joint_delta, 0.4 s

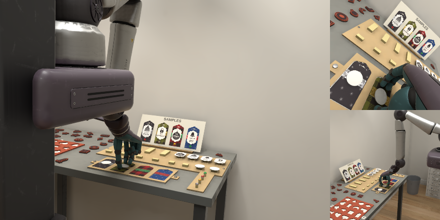R joints -10 69 6 115 17 -43 -8, 472 103 16, 2 0 -100, 100 1 2, 39, tips 15 20 125, 23 73 126, 6 73 125, -10 40 66, -21 39 59. Torso joints 832. Base. Camera -393 -373 348, 92 36 -15, 37 -93 6

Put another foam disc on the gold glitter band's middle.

R501492500506498495501499t500500499i500500500m500499500r500500500l500500500 B500500500
